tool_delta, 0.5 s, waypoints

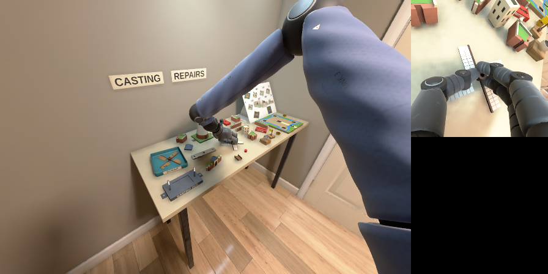R 164 485 736, 54 70 48, 83 -35 -42, 0, tips 0 -12 175, 15 3 174, -15 16 178. Base. Head -1 31. Camera 508, 0 53 85, 100 0 0

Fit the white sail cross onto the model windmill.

R520512477502498506500t500502500i500503502m500493498
